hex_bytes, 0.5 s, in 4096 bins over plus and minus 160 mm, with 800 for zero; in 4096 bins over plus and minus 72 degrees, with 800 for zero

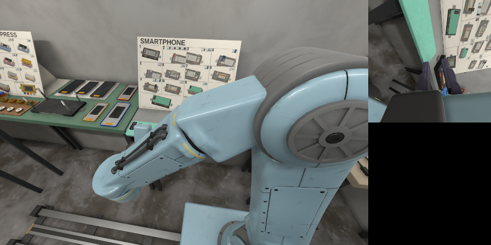R -112 381 290, 12 46 88, 6 -89 45, 22. Base. Head 8 46. Camera 426, 0 72 70, 100 0 0

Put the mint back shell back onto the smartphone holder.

9D36798E95847FC801B15800800800800800
